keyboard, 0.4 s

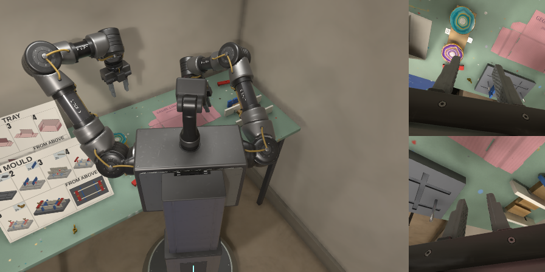R 56 1062 1135, 33 94 -7, 21 0 98, 30. L -324 856 1001, 0 100 0, 75 0 66, 50. Base. Camera 1197, 3 75 66, 100 -3 0

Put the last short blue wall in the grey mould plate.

R> d71 f22 w82 q24
